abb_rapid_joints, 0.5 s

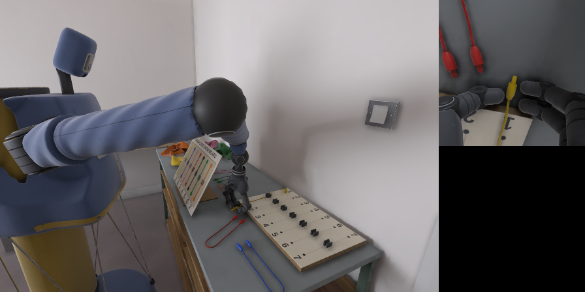R joints 107 27 -117 109 -65 9 54, 708 -72 3, -2 5 -100, -45 89 5, 22, tips 0 -23 158, 15 22 160, -15 22 160. Torso joints 563. Base. Camera 519 -889 566, 13 95 -29, 99 -14 -1
MoveAbsJ [106.7,26.9,-116.8,109.1,-65.0,9.1,53.9], vmax, fine, tool0;
g_MoveTo 22.1;
Set_thumb [0.0,-22.9,158.3];
Set_index [15.2,21.5,159.9];
Set_middle [-15.2,21.8,160.3];
Set_torso [563.0];
Set_base [0.0,0.0,0.0];

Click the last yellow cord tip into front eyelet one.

MoveAbsJ [106.6,26.9,-116.8,108.9,-65.0,9.3,53.4], vmax, fine, tool0;
g_MoveTo 12.3;
Set_thumb [0.0,-18.9,158.2];
Set_index [15.2,16.6,159.9];
Set_middle [-15.2,16.8,160.2];
Set_base [-0.1,0.2,0.0];
